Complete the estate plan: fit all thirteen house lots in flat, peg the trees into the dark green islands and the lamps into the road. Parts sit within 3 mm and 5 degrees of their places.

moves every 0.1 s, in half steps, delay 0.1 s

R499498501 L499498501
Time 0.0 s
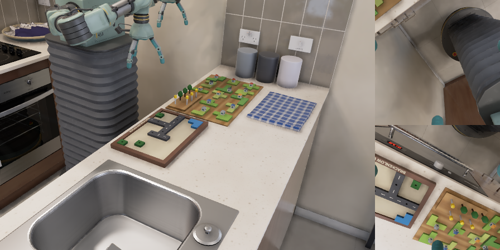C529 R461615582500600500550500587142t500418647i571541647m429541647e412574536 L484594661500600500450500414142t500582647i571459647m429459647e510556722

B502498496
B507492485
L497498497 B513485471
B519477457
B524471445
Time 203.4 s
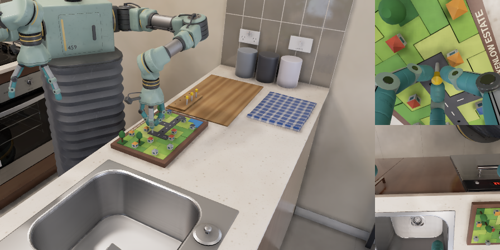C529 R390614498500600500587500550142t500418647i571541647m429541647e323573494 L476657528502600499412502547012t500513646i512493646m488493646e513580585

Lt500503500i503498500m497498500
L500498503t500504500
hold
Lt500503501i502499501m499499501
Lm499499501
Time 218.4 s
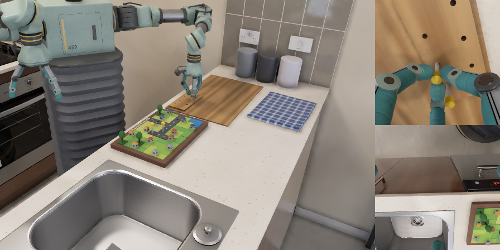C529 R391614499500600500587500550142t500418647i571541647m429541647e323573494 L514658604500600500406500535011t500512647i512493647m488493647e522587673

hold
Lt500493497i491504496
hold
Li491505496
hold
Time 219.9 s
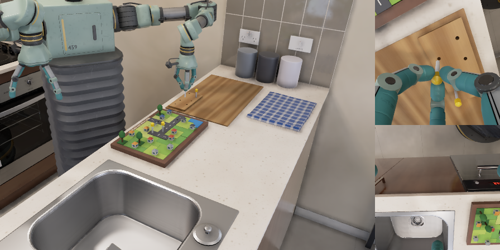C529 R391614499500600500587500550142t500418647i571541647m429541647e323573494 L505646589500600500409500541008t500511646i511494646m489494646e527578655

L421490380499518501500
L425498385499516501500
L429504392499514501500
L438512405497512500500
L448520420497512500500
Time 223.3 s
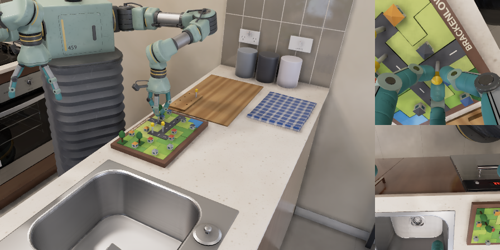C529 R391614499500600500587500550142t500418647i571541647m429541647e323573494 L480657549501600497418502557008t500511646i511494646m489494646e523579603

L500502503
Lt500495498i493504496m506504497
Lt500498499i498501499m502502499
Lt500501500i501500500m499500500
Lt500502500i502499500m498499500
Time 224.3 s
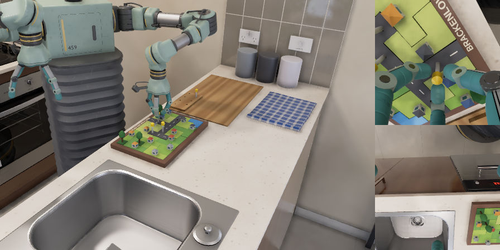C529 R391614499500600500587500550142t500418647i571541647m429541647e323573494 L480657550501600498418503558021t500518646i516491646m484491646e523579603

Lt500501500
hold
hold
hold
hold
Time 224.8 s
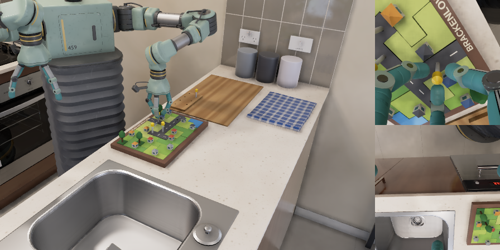C529 R391614499500600500587500550142t500418647i571541647m429541647e323573494 L480657550501600498418503558023t500519646i517490646m483490646e523579603

hold
hold
hold
L499480501
L501460504
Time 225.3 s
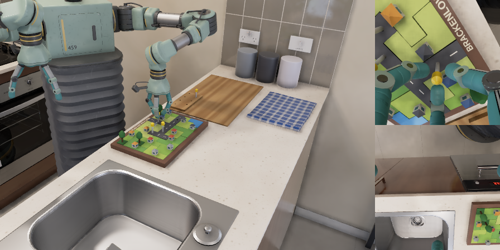C529 R391614499500600500587500550142t500418647i571541647m429541647e323573494 L480657550501600498418502558023t500519646i517490646m483490646e523579603

L508448517500496500500
L520448536500492500500t500501500
L537456567500486500500
L552462593501480501500
L565472616501474501500
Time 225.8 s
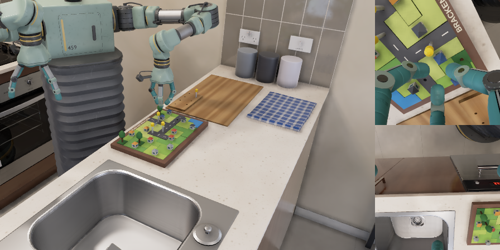C529 R390614498500600500587500550142t500418647i571541647m429541647e323573494 L485647557502600498415503553023t500520646i517490646m483490646e525574611

L572480626501470501500
L576488631501470501500
L576494631501470501500
L573500631503470500500
L572504629503470500500
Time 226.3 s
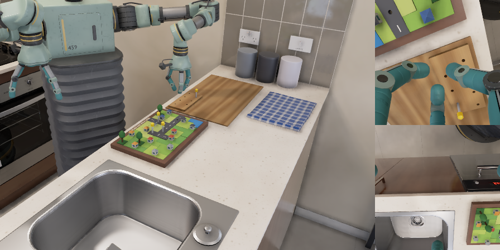C529 R391614499500600500587500550142t500418647i571541647m429541647e323573494 L503644587500600498405501531023t500520646i517490646m483490646e528578654

L568510622503472500500
L563514610503474500500
L551522594503478500500
L542526576503482500500
L527532551501488499500
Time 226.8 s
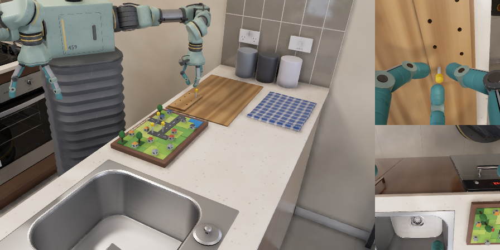C529 R391614499500600500587500550142t500418647i571541647m429541647e323573494 L517649610499600499401499512023t500520646i517490646m483490646e518589681

L516534529
L505524512
L500510506
L499500501500498500500
hold
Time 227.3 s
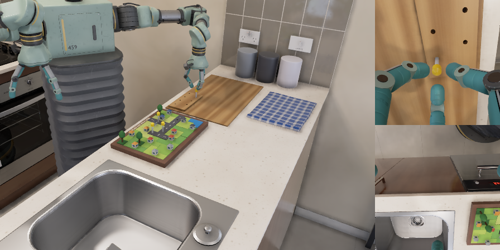C529 R391614499500600500587500550142t500418647i571541647m429541647e323573494 L519654614500600500400500509023t500520646i517490646m483490646e516590684

hold
L499504501
L501512501
L501518501
L499520501t500496500i497502500m503502500
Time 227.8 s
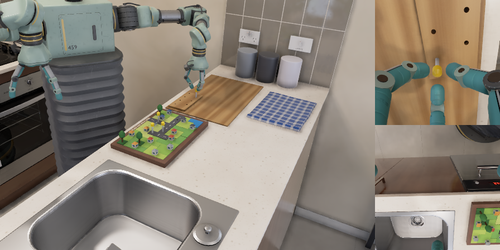C529 R391614499500600500587500550142t500418647i571541647m429541647e323573494 L520656614500600500400500509023t500520646i517490646m483490646e516590684

L499516501i496502500m504502500
L499510501t500496500i496502500m504502500
Lt500496500i496502500m504502500
Lt500496500i496502500m504502500
L496498501t500499500i499500500m501501500
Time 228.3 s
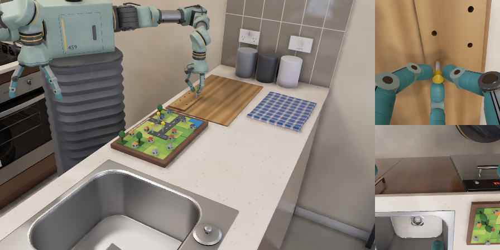C529 R391614499500600500587500550142t500418647i571541647m429541647e323573494 L520658614500600500400500509013t500514646i512493647m488493647e516590684

Lt500497498i495503497m505503497
Lt500494497i491505495m509505495
Lt500493497i491505495m509505495
hold
hold
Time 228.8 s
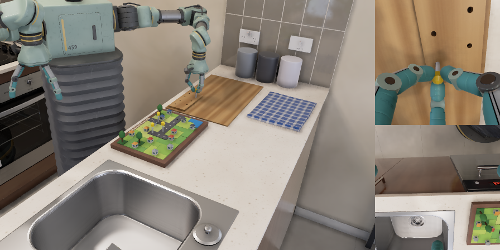C529 R391614499500600500587500550142t500418647i571541647m429541647e323573494 L520659614500600500400500509008t500512646i510494646m489494646e516590684

hold
hold
L497496500
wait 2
L497478500
L494462497501502499500
L488452478501506499500
L481454452500512500500
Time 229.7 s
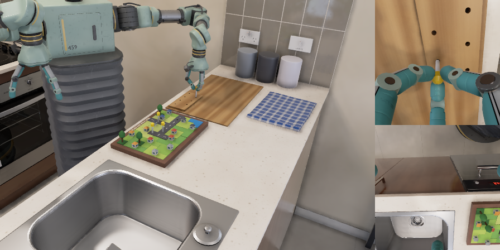C529 R391614499500600500587500550142t500418647i571541647m429541647e323573494 L519654613500600500400500510008t500512646i510494646m489494646e517590683

L471460418500520500500
Re503498500 L461468392500528500500e552446379
L455478373500534500500
L452484365500534500500i493506496
L451492363500534500500
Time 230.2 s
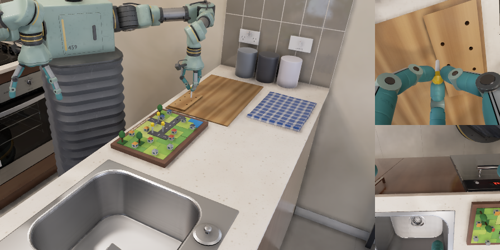C529 R391614499500600500587500550142t500418647i571541647m429541647e323573494 L512648589500600501405500530008t500512646i510494646m490494646e527579657

L450498365500534500500
L453504375497534500500
L457510388497530500500
L465514405497524500500
L471518424500520500500
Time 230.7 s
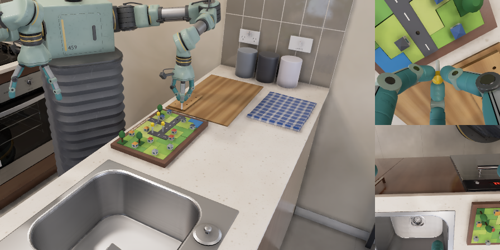C529 R391614499500600500587500550142t500418647i571541647m429541647e323573494 L502649562501600501414500552008t500512646i511494646m490494646e528574626

L480522448500514500500
L487524471
L495516488497504500500
hold
L499500501
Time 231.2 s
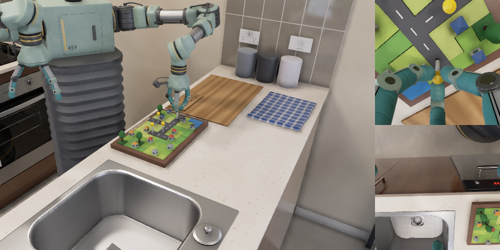C529 R391614499500600500587500550142t500418647i571541647m429541647e323573494 L499654555501600500418500557008t500512646i511494646m490494646e527576617

hold
hold
L500498503
L500500503
hold
L500500503
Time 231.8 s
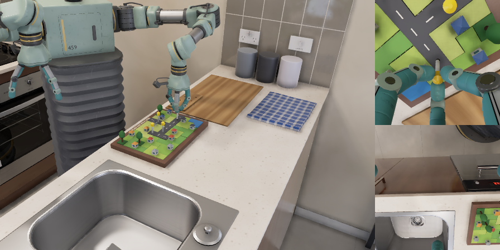C529 R391614499500600500587500550142t500418647i571541647m429541647e323573494 L499654555501600500418501558008t500512646i511494646m490494646e527576617

L500502503
hold
L499504501
L499504501
L499504501
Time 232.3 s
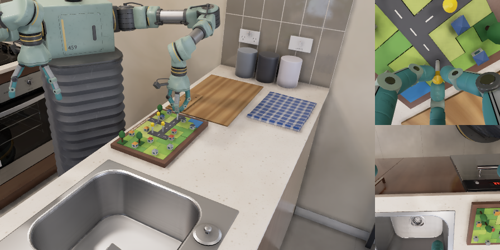C529 R391614499500600500587500550142t500418647i571541647m429541647e323573494 L499655555501600500418500558008t500512646i511494646m490494646e527577617

hold
hold
hold
L499500501
L497504503499500501500
L499506501
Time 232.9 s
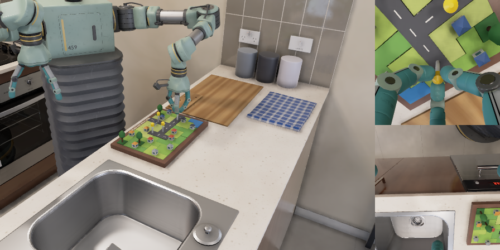C529 R391614499500600500587500550142t500418647i571541647m429541647e323573494 L499656555501600500418501558008t500512646i511494646m490494646e527577617

L500506503
hold
Lt500495497i495503497m506503497
Lt500498499i498501499m502501499
Lt500501500i501500500m499500500
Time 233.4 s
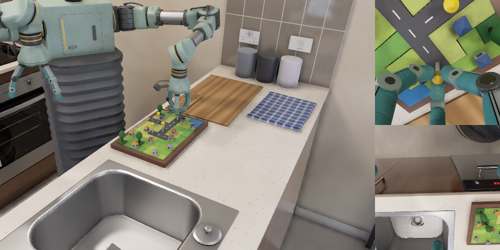C529 R391614499500600500587500550142t500418647i571541647m429541647e323573494 L500657555500600499418500557010t500513646i511494646m489494646e527578617

Lt500502500i502499500m498499500
Lt500504500i503499500m497498500
Lt500504500i503498500m497498500
Li503498500m497498500
Lt500502500i503498500m497498500
hold
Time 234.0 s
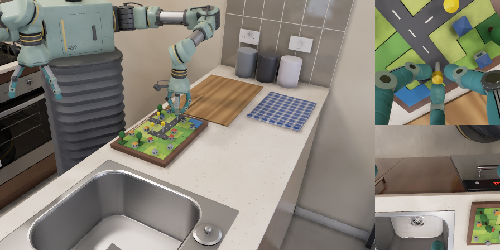C529 R391614499500600500587500550142t500418647i571541647m429541647e323573494 L500657555500600499418500557019t500518646i515492646m485491646e527578617

Lt500501501m498499501
Li501499501
hold
hold
hold
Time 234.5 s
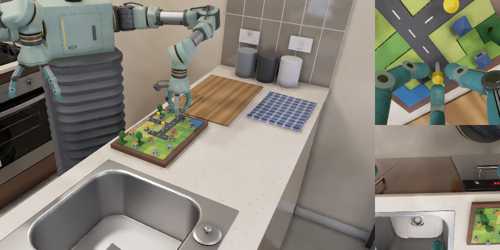C529 R391614499500600500587500550142t500418647i571541647m429541647e323573494 L500657555500600499418500557023t500519647i517490647m483490647e527578617

L497480503
L498460504
L504436510
L512422522t500504500i503498500m497498500
L528416548t500512500i510494500m490494500
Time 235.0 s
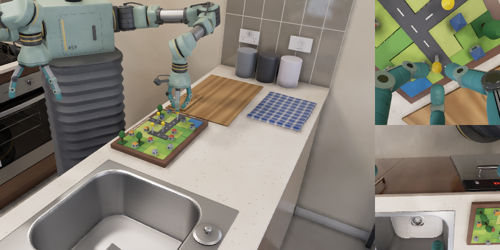C529 R391614498500600500587500550142t500418647i571541647m429541647e323573494 L500650556500600499418500558023t500519647i517490647m483490647e527575619

L545420573t500516500i513492500m487492500
L559434595
L567446606
L566458608
L562466601
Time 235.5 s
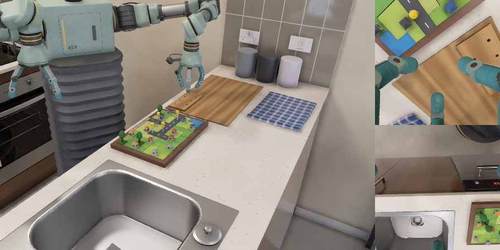C529 R391614499500600500587500550142t500418647i571541647m429541647e323573494 L512635573500600499418501557054t500535647i530482647m470482647e528570640

L554472589503500500500
L547474576
L534472558
L525470542
L512476525
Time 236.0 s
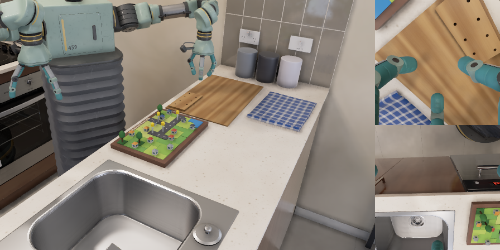C529 R391614499500600500587500550142t500418647i571541647m429541647e323573494 L524629591499600499418500558055t500536647i531482647m470482647e525575662

L505486512
hold
hold
hold
hold
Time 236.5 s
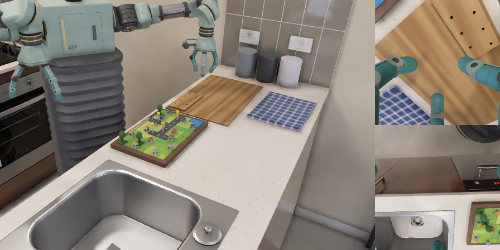C529 R391614499500600500587500550142t500418647i571541647m429541647e323573494 L525627592500600500418500557055t500536647i531482647m470482647e525575663

hold
hold
hold
hold
hold
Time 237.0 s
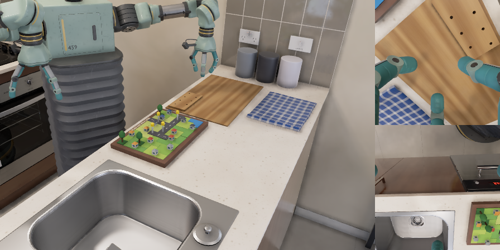C529 R391614499500600500587500550142t500418647i571541647m429541647e323573494 L525627592500600500418500557055t500536647i531482647m470482647e525575663

hold
hold
hold
hold
hold
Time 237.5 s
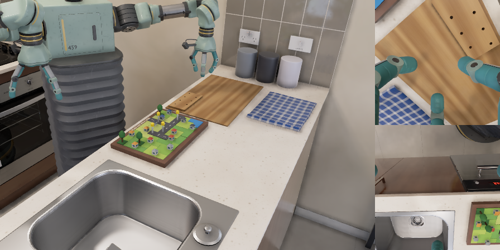C529 R391614499500600500587500550142t500418647i571541647m429541647e323573494 L525627592500600500418500557055t500536647i531482647m470482647e525575663

done
